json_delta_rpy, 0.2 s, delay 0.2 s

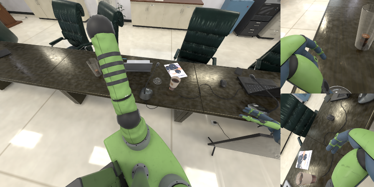R 581 -93 1124, -1 95 -31, 91 -12 -40, 118, tips 15 -28 141, 23 110 144, 6 110 144. L 155 765 893, 19 47 -86, 92 -38 0, 74, tips 16 19 143, 15 -107 144, 6 -34 82. Camera 12 60 1595, 32 46 -83, 83 -56 0

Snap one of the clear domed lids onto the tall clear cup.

{"left": {"position": {"x": 8.2, "y": -8.2, "z": -27.0}, "rotation": {"roll": 0.1, "pitch": 0.0, "yaw": -0.3}, "grip": 0.72}}
